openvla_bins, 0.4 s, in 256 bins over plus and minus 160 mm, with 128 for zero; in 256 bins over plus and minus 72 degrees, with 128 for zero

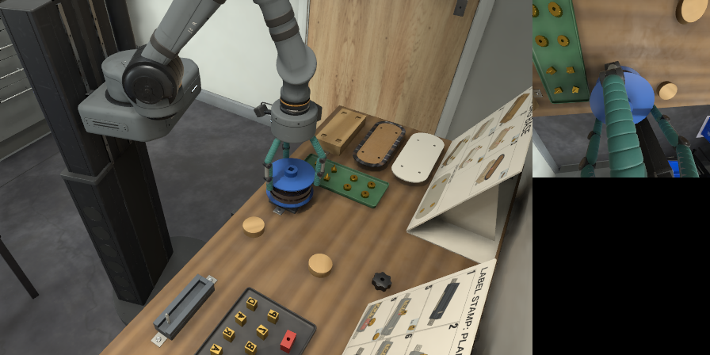R 61 -2 998, 0 74 67, 14 66 -74, 117. Base. Camera 746, -1 -74 -67

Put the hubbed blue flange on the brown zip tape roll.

128 140 139 128 128 128 213 128 128 128
